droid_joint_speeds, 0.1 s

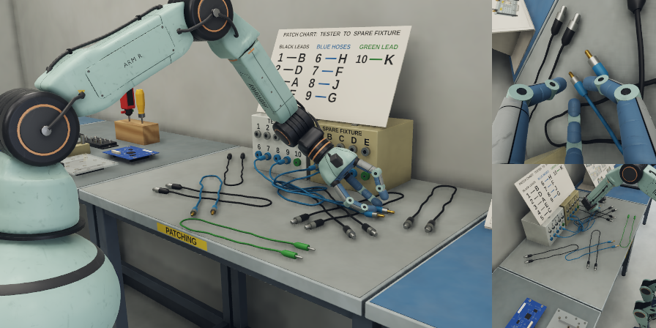R joints 7 50 85 -79 47 -48, 593 -261 25, 20 -76 -62, -14 60 -79, 27, tips 0 -20 147, 19 11 147, -20 12 148. Torso joints 272. Base. Camera -370 -846 415, 67 69 -26, 71 -70 -4

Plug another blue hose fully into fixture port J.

[0.00, 0.05, -0.02, -0.03, -0.01, 0.04, 0.80, 0.000, 0.000, 0.000, 0.000, 0.000, 0.000, 0.000, 0.000, 0.000, 0.000, 0.000, 0.000, 0.00]
